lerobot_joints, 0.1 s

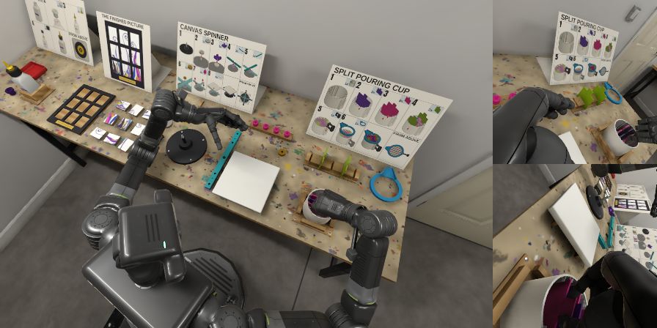R joints 75 56 -29 93 106 -92 -72, 543 -285 102, 38 11 -92, -17 98 5, 12, tips 15 26 124, 15 62 125, 6 45 63, -10 43 56, -22 41 51. L joints 82 31 -22 107 82 -85 78, 527 65 264, -18 -87 -46, -98 13 13, 96, tips 15 12 123, 21 -106 124, 4 -106 125, -13 -107 122, -28 -104 102. Torso joints 143. Camera 194 -228 899, 38 28 -88, 56 -83 -2
{"right_j1.pos": 75.1, "right_j2.pos": 55.7, "right_j3.pos": -29.3, "right_j4.pos": 93.4, "right_j5.pos": 106.2, "right_j6.pos": -92.5, "right_j7.pos": -72.2, "right_grip.pos": 13, "right_thumb_x.pos": 15.0, "right_thumb_y.pos": 26.3, "right_thumb_z.pos": 124.2, "right_index_x.pos": 15.2, "right_index_y.pos": 62.2, "right_index_z.pos": 125.5, "right_middle_x.pos": 6.5, "right_middle_y.pos": 45.0, "right_middle_z.pos": 62.9, "right_ring_x.pos": -10.4, "right_ring_y.pos": 42.6, "right_ring_z.pos": 56.1, "right_little_x.pos": -21.7, "right_little_y.pos": 41.3, "right_little_z.pos": 51.0, "left_j1.pos": 82.1, "left_j2.pos": 31.1, "left_j3.pos": -21.7, "left_j4.pos": 107.0, "left_j5.pos": 82.5, "left_j6.pos": -84.8, "left_j7.pos": 78.4, "left_grip.pos": 100, "left_thumb_x.pos": 15.0, "left_thumb_y.pos": 11.9, "left_thumb_z.pos": 123.1, "left_index_x.pos": 21.1, "left_index_y.pos": -105.6, "left_index_z.pos": 124.2, "left_middle_x.pos": 4.0, "left_middle_y.pos": -106.2, "left_middle_z.pos": 125.3, "left_ring_x.pos": -12.6, "left_ring_y.pos": -106.9, "left_ring_z.pos": 121.5, "left_little_x.pos": -28.1, "left_little_y.pos": -104.4, "left_little_z.pos": 102.2, "t1.pos": 142.6}

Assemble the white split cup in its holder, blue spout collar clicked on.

{"right_j1.pos": 75.1, "right_j2.pos": 55.7, "right_j3.pos": -29.3, "right_j4.pos": 93.5, "right_j5.pos": 106.2, "right_j6.pos": -92.5, "right_j7.pos": -72.1, "right_grip.pos": 0, "right_thumb_x.pos": 15.0, "right_thumb_y.pos": 32.3, "right_thumb_z.pos": 123.2, "right_index_x.pos": 16.2, "right_index_y.pos": 56.2, "right_index_z.pos": 124.5, "right_middle_x.pos": 6.4, "right_middle_y.pos": 45.1, "right_middle_z.pos": 62.8, "right_ring_x.pos": -10.6, "right_ring_y.pos": 43.0, "right_ring_z.pos": 56.0, "right_little_x.pos": -21.0, "right_little_y.pos": 40.5, "right_little_z.pos": 51.6, "left_j1.pos": 82.1, "left_j2.pos": 31.1, "left_j3.pos": -21.8, "left_j4.pos": 106.9, "left_j5.pos": 82.4, "left_j6.pos": -84.8, "left_j7.pos": 78.4, "left_grip.pos": 100, "left_thumb_x.pos": 15.0, "left_thumb_y.pos": 11.9, "left_thumb_z.pos": 123.1, "left_index_x.pos": 21.1, "left_index_y.pos": -105.6, "left_index_z.pos": 124.2, "left_middle_x.pos": 4.0, "left_middle_y.pos": -106.2, "left_middle_z.pos": 125.3, "left_ring_x.pos": -12.6, "left_ring_y.pos": -106.9, "left_ring_z.pos": 121.5, "left_little_x.pos": -28.1, "left_little_y.pos": -104.4, "left_little_z.pos": 102.2, "t1.pos": 142.6}
